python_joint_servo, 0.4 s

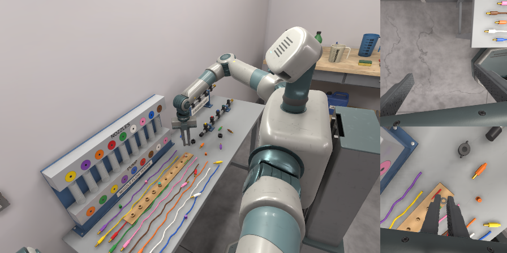R joints 94 45 -110 114 -95 73 -47, 545 -233 91, 0 0 -100, -90 -43 0, 14. L joints 18 108 -22 111 105 -81 14, 397 602 261, 0 0 -100, 0 -100 0, 128. Torso joints 773. Base. Camera 75 613 876, 38 -73 -57, -91 -40 -9
right.servo_j([1.641, 0.792, -1.917, 1.986, -1.651, 1.275, -0.813])
right.gripper.move(0.014)
left.servo_j([0.316, 1.887, -0.378, 1.941, 1.837, -1.420, 0.243])
left.gripper.move(0.128)
torso.move(0.773)
base.move(0.000, 0.000, 0.000)

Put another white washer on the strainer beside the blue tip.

right.servo_j([1.693, 1.045, -1.951, 1.989, -1.630, 1.294, -1.071])
right.gripper.move(0.010)
left.servo_j([0.315, 1.886, -0.376, 1.939, 1.836, -1.422, 0.242])
